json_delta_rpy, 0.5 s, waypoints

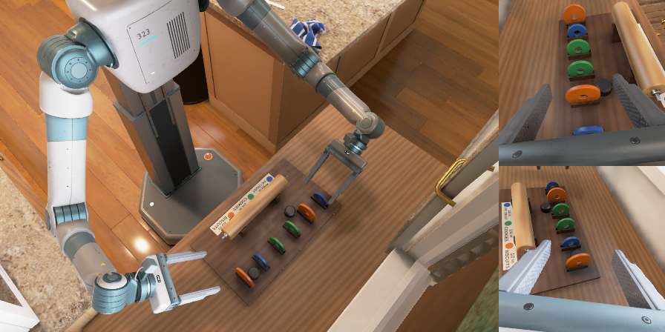R 587 -313 244, 32 75 -58, 92 -38 2, 91. L 631 126 149, -1 -80 -60, -100 1 1, 91. Base. Camera 839 -405 1248, -34 35 -87, 72 70 -1

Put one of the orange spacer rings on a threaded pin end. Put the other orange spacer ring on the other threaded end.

{"right": {"position": {"x": 43.1, "y": 41.7, "z": -135.0}, "rotation": {"roll": -5.2, "pitch": 2.8, "yaw": 19.1}}, "left": {"position": {"x": 1.3, "y": -9.9, "z": -60.0}, "rotation": {"roll": 4.4, "pitch": -0.5, "yaw": -0.1}}, "base": {"forward": 0.3, "left": 0.2, "turn_left": 0.0}}
